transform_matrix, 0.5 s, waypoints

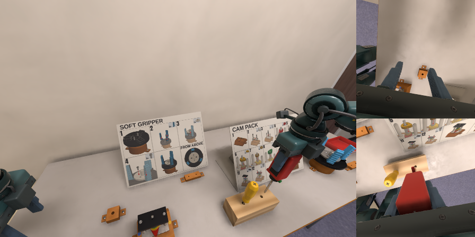R 333 -373 263, 0 0 -100, 13 -99 0, 42. L 293 320 229, 0 2 -100, 99 16 0, 53. Base. Head -8 32. Camera 118 -13 597, 84 -12 -53, -14 -99 0
right matrix: 0.992 0.126 -0.001 0.333 0.126 -0.992 0.002 -0.373 -0.001 -0.002 -1.000 0.263; gripper: 0.042
left matrix: -0.157 0.988 0.001 0.293 0.987 0.157 0.018 0.320 0.018 0.004 -1.000 0.229; gripper: 0.053
base: 0.000 0.000 0.000
head: -0.139 0.557

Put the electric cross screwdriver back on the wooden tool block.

right matrix: 0.992 0.127 -0.005 0.334 0.127 -0.992 -0.002 -0.372 -0.005 0.001 -1.000 0.250; gripper: 0.030
left matrix: -0.157 0.988 0.001 0.293 0.987 0.157 0.018 0.320 0.018 0.003 -1.000 0.229
head: -0.139 0.560
